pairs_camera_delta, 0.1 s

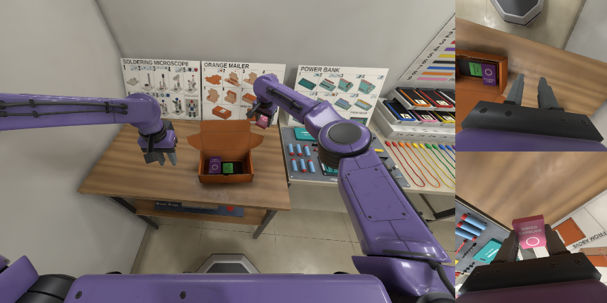R 174 -146 766, 16 44 88, -79 -48 38, 53. L -204 31 548, 0 63 78, -100 0 0, 30. Base. Head 0 52. Camera 1436, 0 -62 -78

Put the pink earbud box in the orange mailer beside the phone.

R: position x=+19 y=+5 z=-10 rotation rx=+0.0 ry=-1.2 rz=-1.6 grip=-12 | L: position x=+0 y=+0 z=+0 | base forward=+0 left=+0 turn_left=+0.0 | head pan=+0.1 tilt=+0.0
